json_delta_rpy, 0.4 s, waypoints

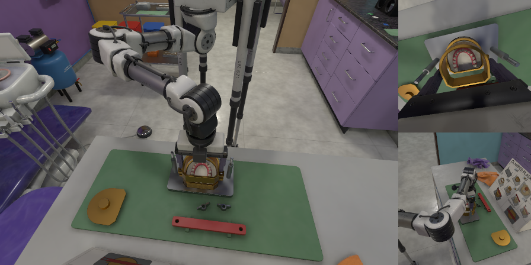R 688 210 93, 0 0 -100, -32 95 0, 104. Base. Camera 965 336 565, -61 -29 -74, -41 91 -1

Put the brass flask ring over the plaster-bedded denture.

{"arm": {"position": {"x": -3.6, "y": -1.7, "z": 0.0}, "rotation": {"roll": 0.0, "pitch": 0.3, "yaw": -0.3}, "grip": 0.85}, "base": {"forward": 0.0, "left": -0.1, "turn_left": 0.0}}
